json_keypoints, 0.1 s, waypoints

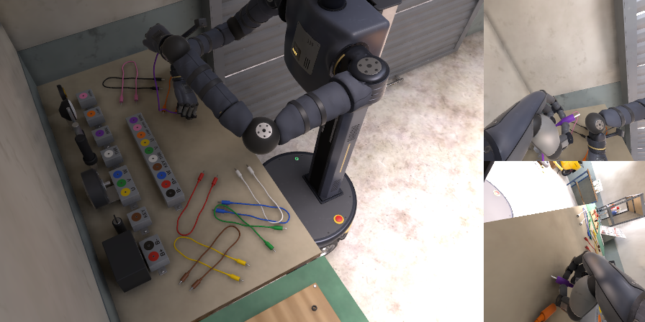R 470 -196 14, 41 10 -91, -23 97 0, 2, tips 18 33 107, 19 57 108, 6 44 74, -10 40 66, -21 39 60. L 482 -202 345, -23 -43 -87, -34 88 -34, 1, tips 19 -35 106, 19 -56 108, 6 -45 62, -11 -44 55, -22 -42 50. Base. Camera 736 825 1214, -25 -51 -82, -90 44 0
{"right": {"points": [421.1, -207.2, 122.8, 472.6, -206.5, 13.9, 467.4, -184.7, 13.9], "thumb": [17.7, 32.8, 106.6], "index": [18.7, 57.0, 108.4], "middle": [6.3, 43.6, 74.0], "ring": [-9.7, 40.1, 65.9], "little": [-21.1, 39.0, 59.5]}, "left": {"points": [509.9, -150.4, 449.9, 478.7, -192.6, 341.5, 485.8, -211.1, 348.8], "thumb": [18.6, -34.6, 106.1], "index": [18.5, -56.3, 107.8], "middle": [6.0, -45.1, 62.3], "ring": [-10.6, -43.5, 55.4], "little": [-22.5, -42.2, 50.5]}, "base": [0.0, 0.0, 0.000]}

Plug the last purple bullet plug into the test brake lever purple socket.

{"right": {"points": [420.8, -207.2, 123.0, 472.1, -205.3, 14.1, 467.5, -185.8, 14.1], "thumb": [18.2, 40.4, 102.0], "index": [20.4, 49.2, 102.8], "middle": [6.3, 43.6, 71.6], "ring": [-9.7, 40.1, 63.4], "little": [-21.1, 39.1, 57.6]}, "left": {"points": [509.8, -150.4, 450.0, 478.8, -192.9, 341.7, 485.6, -210.8, 348.7], "thumb": [19.5, -43.1, 102.1], "index": [19.8, -48.1, 102.8], "middle": [6.0, -45.2, 63.2], "ring": [-10.0, -43.0, 55.8], "little": [-22.1, -42.2, 50.5]}, "base": [0.7, 0.0, -0.001]}
